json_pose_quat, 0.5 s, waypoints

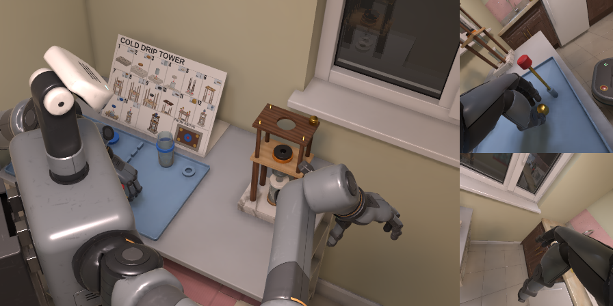R 542 -224 1338, 0 0 -100, 100 0 0, 96, tips 17 -13 122, 29 106 123, 6 107 125, -18 107 121. L 233 474 817, 0 0 -100, -77 64 0, 26, tips 17 -26 123, 25 -68 124, 6 -68 125, -13 -40 66. Base. Camera -14 -780 2315, 30 62 -72, 91 -40 3
{"right": {"position": [0.542, -0.224, 1.338], "rotation": [0.000, -0.708, -0.707, 0.000], "gripper": 0.096, "thumb": [0.017, -0.013, 0.122], "index": [0.029, 0.106, 0.123], "middle": [0.006, 0.107, 0.125], "ring": [-0.018, 0.107, 0.121]}, "left": {"position": [0.233, 0.474, 0.817], "rotation": [0.003, 0.424, -0.906, 0.001], "gripper": 0.026, "thumb": [0.017, -0.026, 0.123], "index": [0.025, -0.068, 0.124], "middle": [0.006, -0.068, 0.125], "ring": [-0.013, -0.040, 0.066]}, "base": [0.000, 0.000, 0.000]}

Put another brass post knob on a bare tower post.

{"right": {"position": [0.542, -0.224, 1.337]}, "left": {"position": [0.233, 0.473, 0.801], "rotation": [-0.001, 0.428, -0.904, 0.002], "gripper": 0.027, "thumb": [0.017, -0.025, 0.123], "index": [0.026, -0.069, 0.124], "middle": [0.006, -0.069, 0.125]}}
